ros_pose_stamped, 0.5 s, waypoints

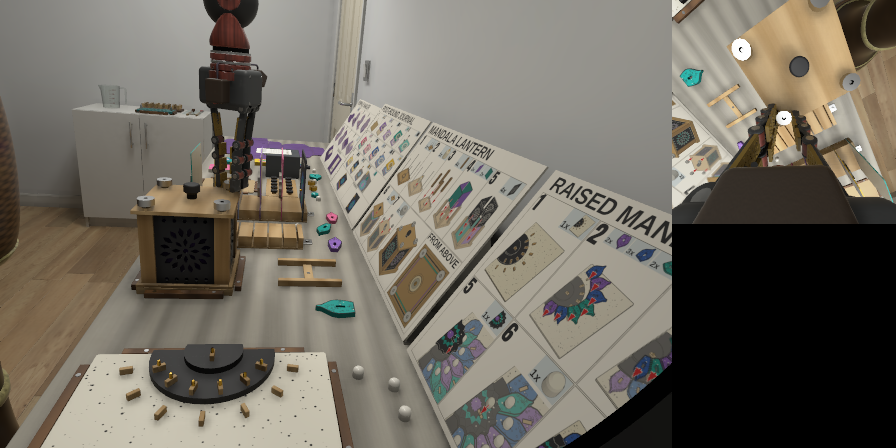R 540 192 162, 0 0 -100, -99 13 0, 22. Base. Camera 868 -489 359, -18 92 -34, 97 22 9
pose: {position: {x: 0.5404, y: 0.1923, z: 0.1622}, orientation: {x: -0.658, y: 0.753, z: 0.001, w: 0.000}}
gripper: {position: 0.0222}
base: {forward: 0.0000, left: 0.0000, turn_left: 0.000}

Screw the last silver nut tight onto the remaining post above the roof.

pose: {position: {x: 0.5397, y: 0.1911, z: 0.1626}, orientation: {x: -0.300, y: 0.954, z: 0.000, w: 0.000}}
gripper: {position: 0.0376}
base: {forward: -0.0002, left: 0.0002, turn_left: 0.000}
